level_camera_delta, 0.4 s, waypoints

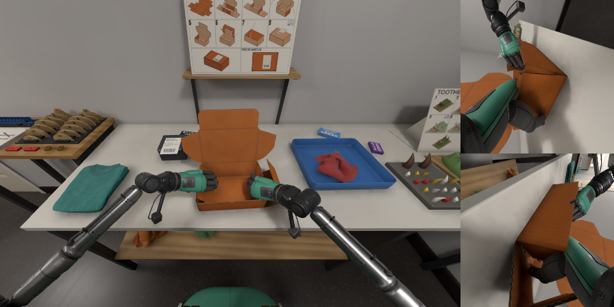R 116 509 356, 13 61 78, -99 9 9, 18, tips 15 29 125, 21 62 126, 4 62 125, -12 63 122, -28 65 109. L -108 508 358, 10 79 61, -100 7 7, 50, tips 15 -29 123, 21 -96 126, 4 -92 125, -12 -87 122, -27 -88 109. Base. Head 0 38. Camera 536, 0 69 73, 100 0 0

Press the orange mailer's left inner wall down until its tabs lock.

R500510509500500500498t500502499i500499499m500499500r500499500l500500500 L498509502502501500497t501497499i500501500m500499500r500500500l500500500 B500500500 E500499
